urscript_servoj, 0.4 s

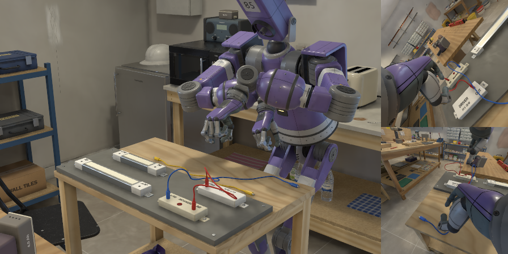R joints 97 3 -91 125 28 -92 120, 336 194 110, -4 46 -88, 100 9 0, 12, tips 17 28 106, 17 66 108, 7 43 74, -10 40 66. L joints 106 47 -71 112 45 -83 47, 582 167 187, 16 18 -97, -98 18 -13, 12, tips 18 -28 107, 17 -66 108, 6 -43 74, -10 -40 66. Torso joints 418. Base. Camera 1592 1118 689, -65 -69 -31, -72 69 -1
servoj([1.7008, 0.0544, -1.5805, 2.1817, 0.4870, -1.6105, 2.0872]) # right
rq_move(223) # right
set_thumb([0.017, 0.028, 0.106]) # right
set_index([0.017, 0.066, 0.108]) # right
set_middle([0.007, 0.043, 0.074]) # right
set_ring([-0.010, 0.040, 0.066]) # right
servoj([1.8436, 0.8187, -1.2341, 1.9533, 0.7890, -1.4455, 0.8265]) # left
rq_move(223) # left
set_thumb([0.018, -0.028, 0.107]) # left
set_index([0.017, -0.066, 0.108]) # left
set_middle([0.006, -0.043, 0.074]) # left
set_ring([-0.010, -0.040, 0.066]) # left
set_torso([0.418])
set_base([0.000, 0.000, 0.0000])

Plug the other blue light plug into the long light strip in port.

servoj([1.7006, 0.0594, -1.5799, 2.1868, 0.4866, -1.6098, 2.0877]) # right
rq_move(222) # right
set_thumb([0.017, 0.027, 0.106]) # right
servoj([1.8448, 0.8141, -1.2352, 1.9529, 0.7872, -1.4493, 0.8283]) # left
rq_move(222) # left
set_thumb([0.017, -0.028, 0.107]) # left
set_middle([0.006, -0.044, 0.074]) # left
set_base([-0.002, 0.023, 0.0010])
